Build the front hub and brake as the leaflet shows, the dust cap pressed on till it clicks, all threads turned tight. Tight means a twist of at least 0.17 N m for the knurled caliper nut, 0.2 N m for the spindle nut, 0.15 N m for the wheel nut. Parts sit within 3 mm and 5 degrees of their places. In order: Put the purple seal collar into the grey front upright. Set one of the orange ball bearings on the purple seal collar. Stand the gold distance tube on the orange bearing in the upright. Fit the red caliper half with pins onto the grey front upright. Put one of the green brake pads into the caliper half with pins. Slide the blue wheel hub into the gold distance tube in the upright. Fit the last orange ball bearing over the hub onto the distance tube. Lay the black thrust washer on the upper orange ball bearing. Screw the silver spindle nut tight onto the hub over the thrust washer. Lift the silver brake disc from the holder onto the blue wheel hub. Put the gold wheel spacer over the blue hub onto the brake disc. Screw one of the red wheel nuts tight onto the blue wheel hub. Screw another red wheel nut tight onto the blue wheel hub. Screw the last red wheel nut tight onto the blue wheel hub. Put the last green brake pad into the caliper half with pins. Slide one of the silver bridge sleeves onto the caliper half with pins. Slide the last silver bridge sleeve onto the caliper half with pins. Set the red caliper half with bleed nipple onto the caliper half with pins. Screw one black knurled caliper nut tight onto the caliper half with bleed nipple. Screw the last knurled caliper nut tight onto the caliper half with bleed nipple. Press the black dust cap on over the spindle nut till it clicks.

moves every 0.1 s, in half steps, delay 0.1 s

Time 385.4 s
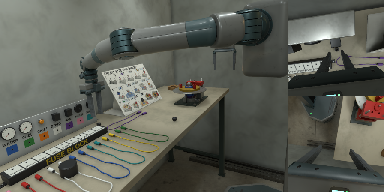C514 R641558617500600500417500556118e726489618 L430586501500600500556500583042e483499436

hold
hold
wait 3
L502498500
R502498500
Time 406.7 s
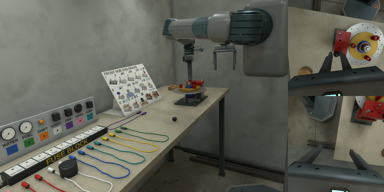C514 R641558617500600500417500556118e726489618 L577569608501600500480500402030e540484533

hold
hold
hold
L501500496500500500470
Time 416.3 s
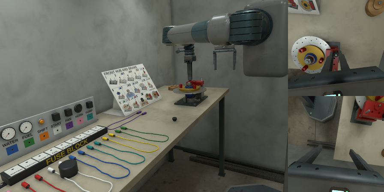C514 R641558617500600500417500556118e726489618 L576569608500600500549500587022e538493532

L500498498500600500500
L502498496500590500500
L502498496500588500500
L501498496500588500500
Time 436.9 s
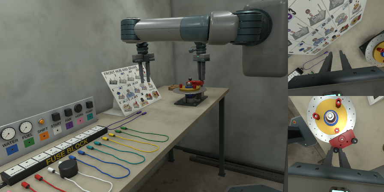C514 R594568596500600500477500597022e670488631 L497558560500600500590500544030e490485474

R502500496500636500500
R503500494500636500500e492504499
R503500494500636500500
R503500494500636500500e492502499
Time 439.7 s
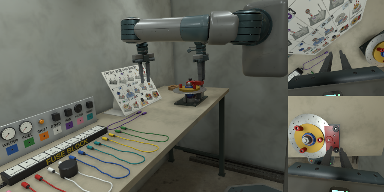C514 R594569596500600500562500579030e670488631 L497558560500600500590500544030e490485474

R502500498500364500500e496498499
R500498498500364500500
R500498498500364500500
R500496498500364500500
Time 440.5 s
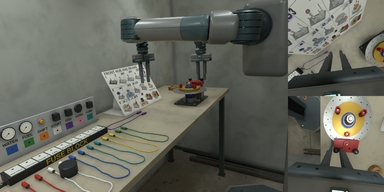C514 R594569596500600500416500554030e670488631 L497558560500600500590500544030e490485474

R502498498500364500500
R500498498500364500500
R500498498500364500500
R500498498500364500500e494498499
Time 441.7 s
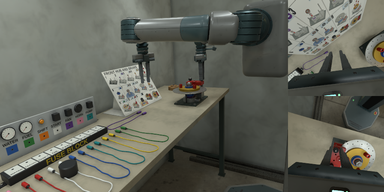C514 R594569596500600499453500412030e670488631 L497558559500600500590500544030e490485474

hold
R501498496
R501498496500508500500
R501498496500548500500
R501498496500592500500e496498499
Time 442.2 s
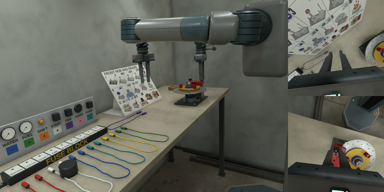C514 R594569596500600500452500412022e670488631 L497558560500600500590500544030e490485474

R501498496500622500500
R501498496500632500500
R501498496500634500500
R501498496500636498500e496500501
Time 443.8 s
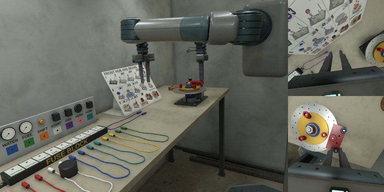C514 R594569596500600500548500588022e670488631 L497558560500600500590500544030e490485474

R501498494500636500500e492500499
R501498494500636500500
R501498494500636500500
R501498494500636500500e498502502
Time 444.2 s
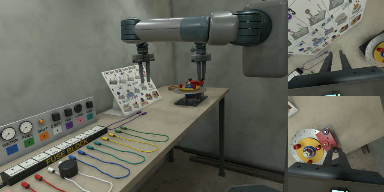C514 R594569596500600500597500523022e670488631 L497558560500600500590500544030e490485474

R501498494498636500500
R501498494500628500500
R501498494500590500500
R501498494500546500500
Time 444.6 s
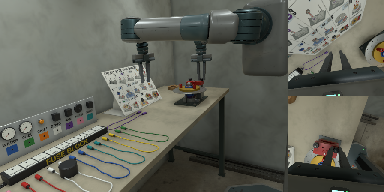C514 R594569596500600500583500444022e670489631 L497558560500600500590500544030e490485474

hold
hold
hold
R501498494500500500510
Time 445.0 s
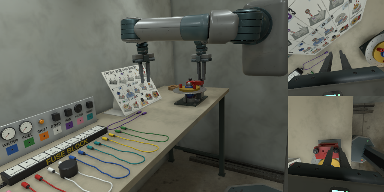C514 R594569596500600500570500428022e670489631 L497558560500600500590500544030e490485474

R501498494500500500508
R501498496
hold
R500500500500492500500
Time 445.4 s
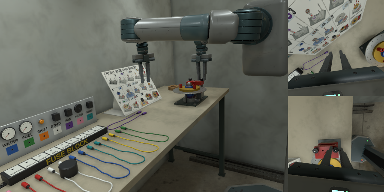C514 R594569596500600500570500428030e670489631 L497558559500600500590500544030e490485474

R500500498500452500500e496494499
R500498498500408500500
R500496498500378500500
R500496498500368500500
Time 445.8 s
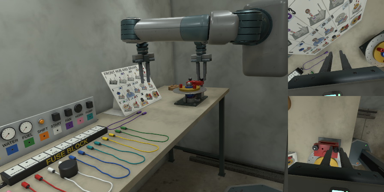C514 R594569596500600500585500448030e670488631 L497558559500600500590500544030e490485474

R502498498500366500500e496502499
R502500498500364500500
R502498498500364500500e498496500
R500498498498364500500
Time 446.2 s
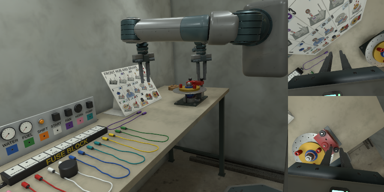C514 R594569596500600500596500526030e670489631 L497558560500600500590500544030e490485474

R500498498498366500500
R500498498500366502500e500502500
R500498498500364502500
R502498498500364500500e496496499
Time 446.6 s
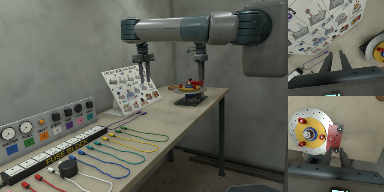C514 R594569596500600500546500589030e670489631 L497558559500600500590500544030e490485474

R500498498500364500500
R500498498500364500500
R500498498500364500500e496496499
R502498498500366500500
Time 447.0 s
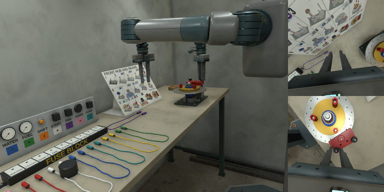C514 R594569596500600500465500593030e670488631 L497558559500600500590500544030e490485474

R500498498500366500500
R501498496500366500500
R500498498500364500500e494498499
R502498498500364500500
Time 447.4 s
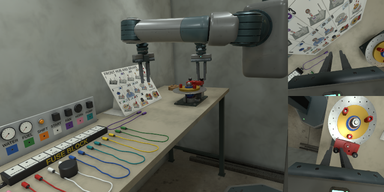C514 R594569596500600500411500547030e670488631 L497558559500600500590500544030e490486474

R502496498500364500500
R502498496500364500500
R500498498500364500500e494498499
R500498498500372500500
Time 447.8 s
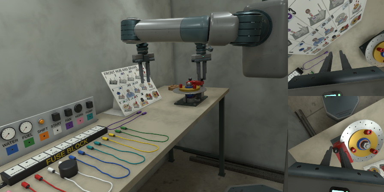C514 R594569596500600500410500456030e670488631 L497558559500600500590500544030e490486474

R500498498500412500500
R502500498500456500500
hold
hold
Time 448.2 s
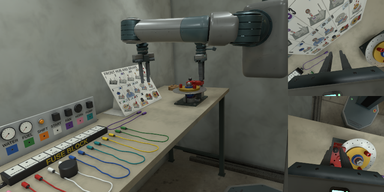C514 R594569596500600500450500413030e670488631 L497558559500600500590500544030e490486474

R500498498
R500498498500500500470
hold
hold
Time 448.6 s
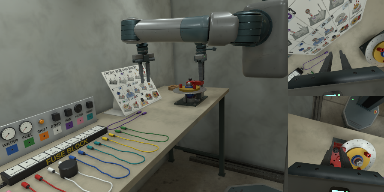C514 R594569596500600500451500413022e670488631 L497558559500600500590500544030e490486474

hold
R501498496500508500500
R501498496500546500500
R501498496500590500500
R501498496500622500500e492498499
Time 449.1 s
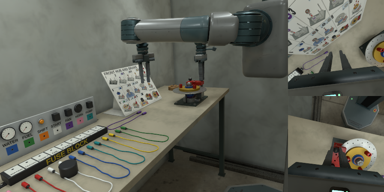C514 R594569596500600500444500417022e670488631 L497558560500600500590500544030e490486474

R501498496500634500500
R501498496500636500500
R501498496500636500500
R501498496500636500500e494498499
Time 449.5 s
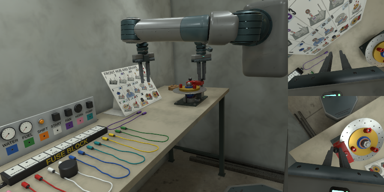C514 R594569596500600500402500480022e670488631 L497558560500600500590500544030e490485474

R501498496500636500500
R501498496500636500500
R501498496500636500500
R501498496500636500500e494500499
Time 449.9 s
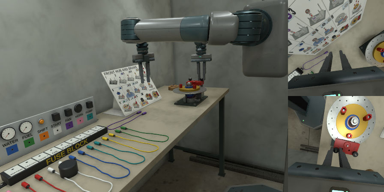C514 R594569596500600500419500559022e670488631 L497558560500600500590500544030e490485474

R501498496500636500500
R501498496500636500500
R501498496500636500500
R502498496500636500500e494500499
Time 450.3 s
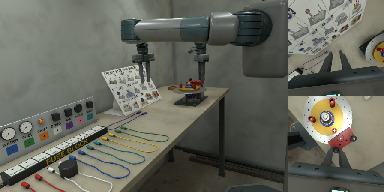C514 R594569596500600500490500599022e670488631 L497558560500600500590500544030e490486474

R502498496500636500500
R501498494500636500500
R501498494500636500500
R501498494500632500500e494500499
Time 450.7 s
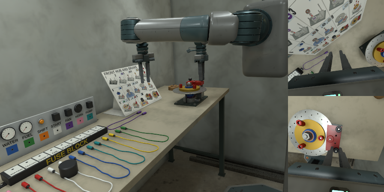C514 R594569596500600500567500574022e670488631 L497558560500600500590500544030e490485474

R501498494500618500500
R501498494500602500500
R501498496500592500500
R501498496500588500500
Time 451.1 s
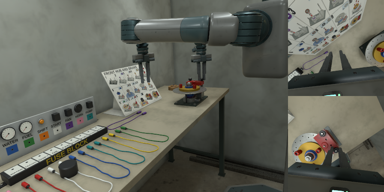C514 R594569596500600500599500510022e670488631 L497558559500600500590500544030e490486474

R500498498500588500500e500500502
R502498498500580500500
R502498498500554500500
R502498498500526500500
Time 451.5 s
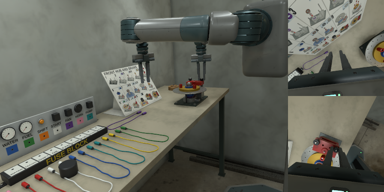C514 R594569596500600500591500459022e670488631 L497558559500600500590500544030e490485474

hold
hold
R502498498500502500510
R502498498500502500508
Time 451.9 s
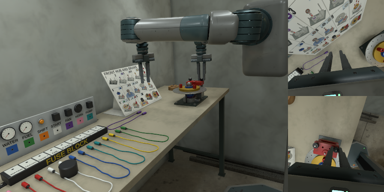C514 R594569596500600500586500450022e670489631 L497558559500600500590500544030e490485474

hold
hold
hold
hold
R502478498 L493502479500496500540
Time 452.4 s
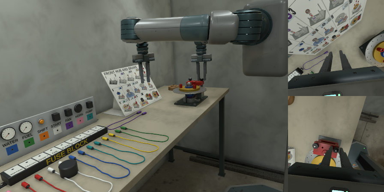C514 R594569596500600500586500449030e671489631 L497558560500600500590500544030e490485474

R508458501 L483506458500490500540
R530442514 L469510426500482500527
R557442527 L460514402500478500500
R581456543 L452516385500474500500
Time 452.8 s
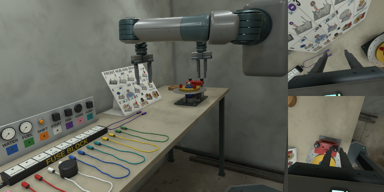C514 R595565596500600500586500449030e673486631 L495559555500600500588500547072e488486468

R595474548e608492488 L451518379500472500500
R585490543e595498486 L449518379500472498500
R564496532e568506488 L449518377500472498500
R534496516e533506494 L445518376500472500500
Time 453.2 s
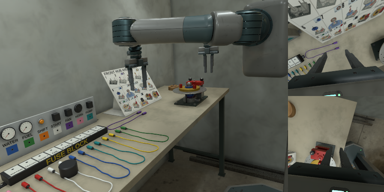C514 R609558604499600500586501449030e692484629 L487562536500600500579500561078e484488447

R515498508 L445520374498470500500
L447522374498470500500
L447518376498470500500
L449518377500472500500e517508399
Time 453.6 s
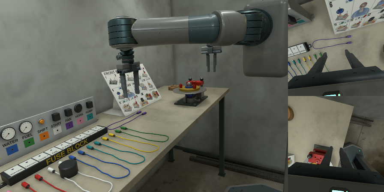C514 R615558608500600500586500449030e697485628 L476566511500600500565500576078e484490426

L447518376500472500500
L449518377500472500500
L447518376498472500500
R500498498 L449518377498472500500
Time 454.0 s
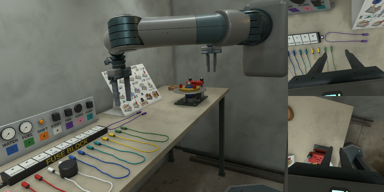C514 R615558607500600500586500449030e697485628 L467570489500600501551499586078e488492407

L447520376498470500500
L449518377500470502500
L449518377500472502500
L449518377500472502500
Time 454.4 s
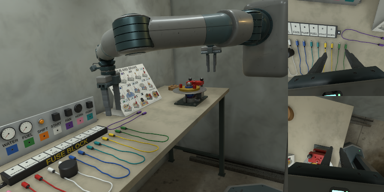C514 R614558607500600500586500449030e697485628 L457573467501600500535499594078e494495391

L447518376498472500500
L447518378498470500500
L447518378500470500500
L449518379500470502500
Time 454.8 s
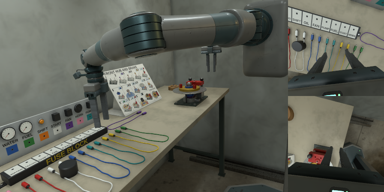C514 R614558607500600500586500449030e697485628 L448577445501600500518500598078e501496380

L449518377500472502500
L449518377498472502500
L449518379498472502500
L450518383498472502500
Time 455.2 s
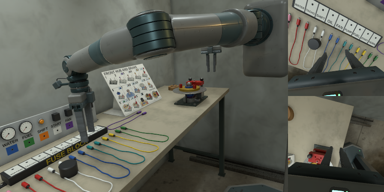C514 R614558607500600500586500449030e697485628 L438581423501600501500499600078e505497373

L455516392500474502500
L465514411500480502500
L474510434500486502500
L487506462498492502500
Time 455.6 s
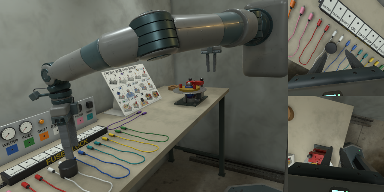C514 R614558607500600500586500449030e697485628 L430584404501600501484499599078e507497372

hold
hold
L502496500
hold
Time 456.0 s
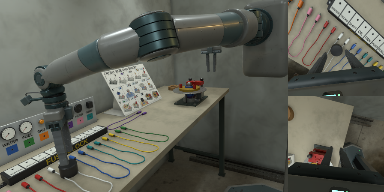C514 R614558607500600500586500449030e697485628 L428586399500600500481500598078e506498372

hold
hold
R504500501
R504500502
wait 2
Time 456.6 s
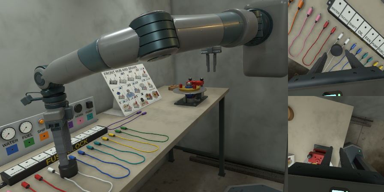C514 R614558607500600500586500449030e697485628 L428585399500600500481500598078e506498372

hold
L500510502
L498524504
L498542504
L499550504
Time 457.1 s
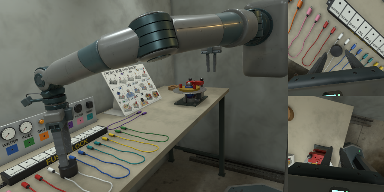C514 R615558608500600500586500449030e697485628 L428587399500600500481500598078e506498373

L502548500
L502536498
L502520500
hold
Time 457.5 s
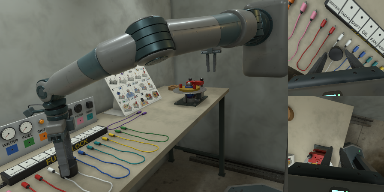C514 R614558608500600500586500449030e697485628 L427596399500600500481500598078e504500375

hold
hold
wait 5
L502496500500500500460
L502496500500500500460
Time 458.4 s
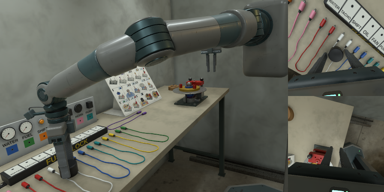C514 R614558608500600500586500449030e697485628 L427597400500600500481500598078e504500376

L502496500502500500460
L502496500502500500490
L502486498500500500490
L504468501500500500490
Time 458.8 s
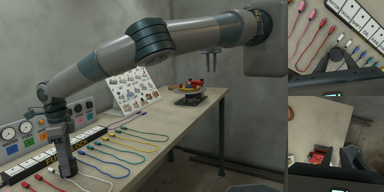C514 R614558608500600500586500449030e697485628 L427597400500600500481500598058e504500376

L504438502
L507410505
L521402523500504500500
L544418550500510500500
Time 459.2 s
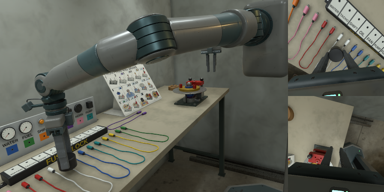C514 R614558608500600500586500449030e697485628 L427588400500600501481499598058e505498373

L567446579500518500500
L579468595500522500500
L584480601500522498500
L586484602500522498500
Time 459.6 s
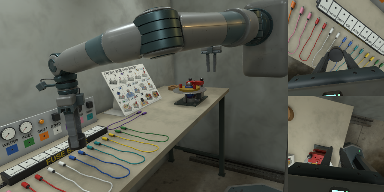C514 R615558608500600500586500449030e697485628 L436577412499600500489500599058e509496368

L588486604500522498500
L588486604502522498500
L587488606502522498500
L588486604502524498500
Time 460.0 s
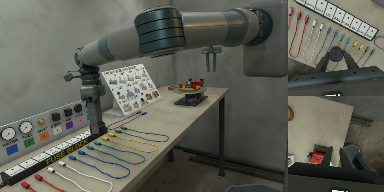C514 R614558608500600500586500449030e697485628 L451575430499600500503500600058e509496368

L588486604500524498500
L586486604500524498500e466500542
Re498496500 L586486604500522498500e463498552
L586486604500522498500e458498557
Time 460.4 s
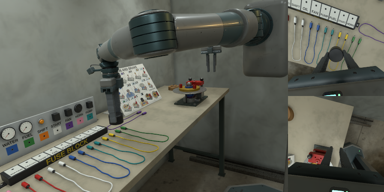C514 R614558608500600500586500449030e697485628 L466573448500600500517500599058e505497373

L586486602500522498500e457500565
L586486602500522500500
L586486602502522500500
L586486602502522500500
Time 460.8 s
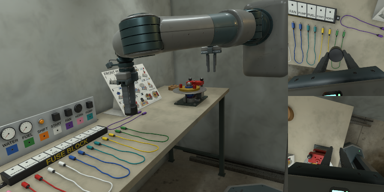C514 R615558608500600500586500449030e697485628 L480571467500600499530501595058e498496384

L586486602500522498500
L586486602500524498500e456496607
L586486604500524498500e459494614
L584486601502522500500e467494621
